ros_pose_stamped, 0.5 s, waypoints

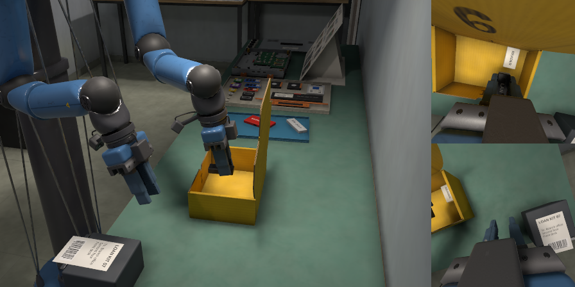R 404 -270 144, 38 0 -92, 0 -100 0, 27. L 491 -59 110, 20 6 -98, 23 -97 -1, 25. Base. Camera 841 -891 657, -36 80 -47, 92 40 -2
right_pose: {position: {x: 0.4042, y: -0.2702, z: 0.1437}, orientation: {x: 0.981, y: 0.000, z: 0.196, w: 0.000}}
right_gripper: {position: 0.0265}
left_pose: {position: {x: 0.4906, y: -0.0594, z: 0.1101}, orientation: {x: -0.988, y: -0.115, z: -0.103, w: 0.017}}
left_gripper: {position: 0.0250}
base: {forward: 0.0000, left: 0.0000, turn_left: 0.000}

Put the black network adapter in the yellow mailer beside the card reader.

left_pose: {position: {x: 0.4800, y: -0.0813, z: 0.0295}, orientation: {x: -0.989, y: -0.106, z: -0.106, w: 0.012}}
left_gripper: {position: 0.0152}
base: {forward: 0.0000, left: -0.0002, turn_left: 0.000}
